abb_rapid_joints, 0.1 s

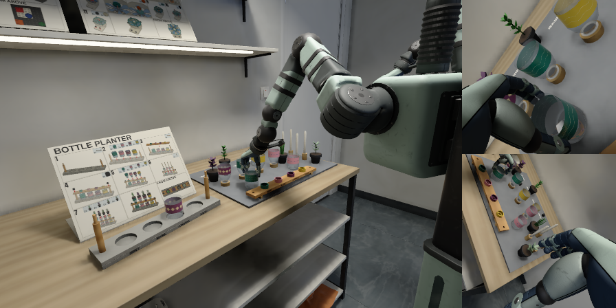R joints 170 -9 -46 121 -69 -34 -42, 389 -236 1132, 1 0 -100, 64 76 1, 81, tips 13 -10 103, 18 89 104, 3 90 105, -11 90 102. L joints 131 -10 -23 124 -11 26 21, 470 311 872, 0 0 -100, -92 -40 0, 62, tips 13 -1 105, 20 -74 105, 5 -77 106, -8 -34 55. Torso joints 712. Base. Camera -389 629 1218, 93 -25 -28, -28 -96 -5
T_ROB_R: MoveAbsJ [169.6,-8.6,-45.7,121.3,-68.6,-33.8,-42.0], vmax, fine, tool0;
T_ROB_R: g_MoveTo 80.6;
T_ROB_R: Set_thumb [12.5,-10.3,103.3];
T_ROB_R: Set_index [17.7,89.0,104.3];
T_ROB_R: Set_middle [3.3,89.6,105.3];
T_ROB_R: Set_ring [-10.5,89.9,102.2];
T_ROB_L: MoveAbsJ [130.6,-9.9,-23.1,124.4,-11.5,26.1,20.8], vmax, fine, tool0;
T_ROB_L: g_MoveTo 61.9;
T_ROB_L: Set_thumb [13.1,-0.8,104.9];
T_ROB_L: Set_index [19.6,-74.0,105.2];
T_ROB_L: Set_middle [5.2,-76.8,105.5];
T_ROB_L: Set_ring [-8.3,-33.6,55.3];
Set_torso [711.6];
Set_base [0.0,0.0,0.0];

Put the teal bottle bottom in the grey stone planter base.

T_ROB_L: MoveAbsJ [129.9,-9.9,-22.9,124.1,-11.2,26.6,21.2], vmax, fine, tool0;
T_ROB_L: g_MoveTo 54.8;
T_ROB_L: Set_thumb [12.6,-3.8,104.9];
T_ROB_L: Set_index [19.6,-69.0,105.3];
T_ROB_L: Set_middle [5.2,-71.7,105.5];
T_ROB_L: Set_ring [-8.4,-34.4,54.8];
